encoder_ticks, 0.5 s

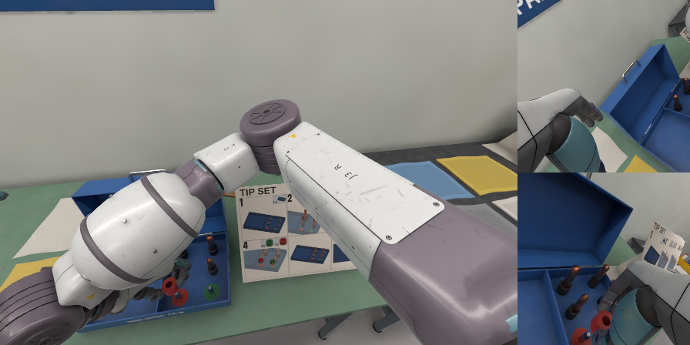R joints 109 -9 -108 112 -103 116 -7, 414 182 109, 1 -6 -100, 63 -78 5, 27, tips 21 34 153, 30 82 155, 6 81 154. L joints 79 110 -52 125 108 -52 -10, 488 496 357, 1 1 -100, -90 44 -1, 119, tips 22 14 152, 30 -130 154, 6 -130 154. Torso joints 480. Base. Head -10 42. Camera 199 -14 650, 73 -13 -67, -17 -98 0
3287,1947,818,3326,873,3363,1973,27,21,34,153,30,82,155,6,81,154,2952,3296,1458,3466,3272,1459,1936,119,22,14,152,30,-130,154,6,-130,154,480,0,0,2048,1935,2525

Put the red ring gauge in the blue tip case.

3254,1947,798,3313,831,3359,1973,11,23,49,149,29,71,152,7,77,152,2954,3297,1459,3466,3274,1458,1935,119,22,14,152,30,-130,154,6,-130,154,479,0,0,2048,1935,2525
